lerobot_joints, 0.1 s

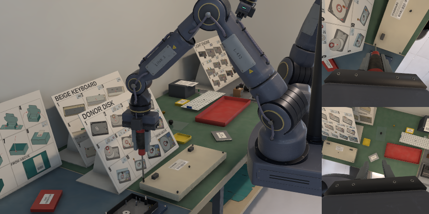R joints 52 -27 26 104 8 73 -39, 328 -327 463, 39 5 -92, 15 -99 1, 38. L joints -20 40 -31 96 0 46 -90, 493 232 167, 0 -1 -100, -100 -6 0, 29. Torso joints 588. Base. Camera -45 1360 754, 36 -87 -34, -93 -37 -2
{"right_j1.pos": 51.9, "right_j2.pos": -27.1, "right_j3.pos": 25.8, "right_j4.pos": 104.2, "right_j5.pos": 7.7, "right_j6.pos": 72.5, "right_j7.pos": -39.1, "right_grip.pos": 35, "left_j1.pos": -20.0, "left_j2.pos": 40.4, "left_j3.pos": -30.8, "left_j4.pos": 96.1, "left_j5.pos": -0.4, "left_j6.pos": 45.9, "left_j7.pos": -90.2, "left_grip.pos": 26, "t1.pos": 588.2, "forward.pos": 0.0, "left.pos": 0.0, "turn_left.pos": 0.0}

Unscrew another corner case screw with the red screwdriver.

{"right_j1.pos": 51.9, "right_j2.pos": -27.1, "right_j3.pos": 25.8, "right_j4.pos": 104.2, "right_j5.pos": 7.8, "right_j6.pos": 72.5, "right_j7.pos": -39.1, "right_grip.pos": 35, "left_j1.pos": -25.6, "left_j2.pos": 43.1, "left_j3.pos": -39.2, "left_j4.pos": 96.5, "left_j5.pos": 8.1, "left_j6.pos": 45.8, "left_j7.pos": -66.1, "left_grip.pos": 0, "t1.pos": 588.2, "forward.pos": 0.0, "left.pos": 0.0, "turn_left.pos": 0.0}
